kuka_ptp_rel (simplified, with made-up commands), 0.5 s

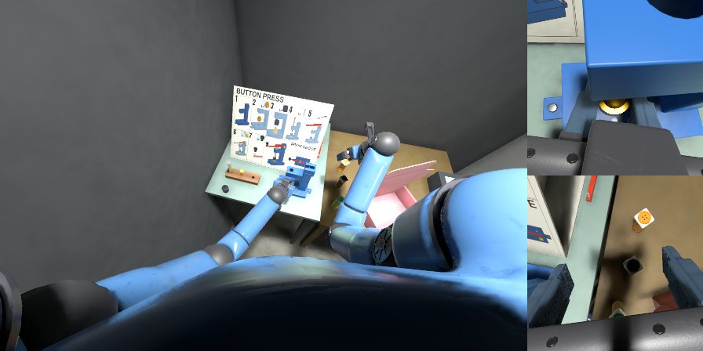R joints 35 12 118 10 -103 152, 490 -461 242, 45 -12 -88, -8 -99 9, 94. L joints -47 16 66 -12 -35 15, 511 -213 43, 58 -46 -67, -62 -78 0, 34. Torso joints 803. Base. Camera 96 -11 859, 50 -9 -86, -17 -99 0

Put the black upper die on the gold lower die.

R: PTP_REL {A1 0.33, A2 0.28, A3 -0.31, A4 0.75, A5 0.28, A6 0.12}
L: PTP_REL {A1 -0.05, A2 -0.63, A3 1.12, A4 0.08, A5 -0.47, A6 -0.09}
L: GRIP(45.7)
